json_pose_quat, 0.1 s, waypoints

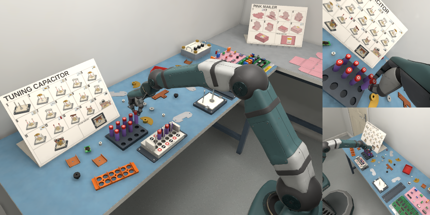R 718 -120 106, 0 0 -100, 98 -20 0, 6, tips 15 31 124, 15 61 125, 6 44 71. Base. Camera 183 582 797, 40 -69 -60, -85 -52 3
{"arm": {"position": [0.718, -0.120, 0.106], "rotation": [0.001, 0.776, 0.631, 0.001], "gripper": 0.006, "thumb": [0.015, 0.031, 0.124], "index": [0.015, 0.061, 0.125], "middle": [0.006, 0.044, 0.071]}, "base": [0.000, 0.000, 0.000]}

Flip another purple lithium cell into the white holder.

{"arm": {"position": [0.692, -0.136, 0.146], "rotation": [-0.012, 0.805, 0.593, 0.019], "gripper": 0.000, "thumb": [0.015, 0.035, 0.123], "index": [0.016, 0.057, 0.124], "middle": [0.006, 0.043, 0.069]}}
